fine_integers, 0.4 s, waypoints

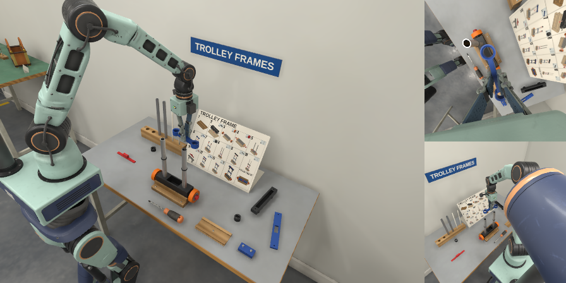R 441 -203 336, 1 -2 -100, 98 -20 1, 11. Base. Camera -261 -759 974, 69 41 -60, 55 -83 6
44122,-20273,33615,24172,19756,-79,1063,0,0,0

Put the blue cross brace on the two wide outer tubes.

41068,-16015,32157,22200,22057,-111,0,0,11,1
